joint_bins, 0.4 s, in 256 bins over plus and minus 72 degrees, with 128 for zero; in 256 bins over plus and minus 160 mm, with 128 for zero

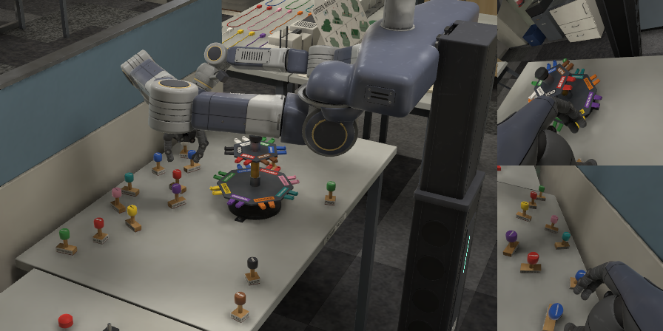R joints 28 71 -71 38 98 -67 -46, 648 -173 99, -16 13 -98, 64 76 0, 41, tips 15 19 124, 23 75 126, 6 74 126, -10 40 66, -21 39 60. L joints 20 94 -99 60 127 -92 -95, 496 91 191, 4 15 -99, 70 70 13, 46, tips 15 -16 124, 24 -77 125, 6 -77 125, -10 -40 66, -22 -39 59. Torso joints 598. Base. Camera -366 1414 1005, 41 -78 -47, -89 -46 1

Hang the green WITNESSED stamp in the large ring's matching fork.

128 128 128 128 128 128 128 109 128 128 128 128 128 128 128 128 128 128 128 128 128 128 128 141 125 125 122 132 141 148 122 128 128 128 128 128 128 128 128 128 128 128 128 128 128 128 128 128 128 128
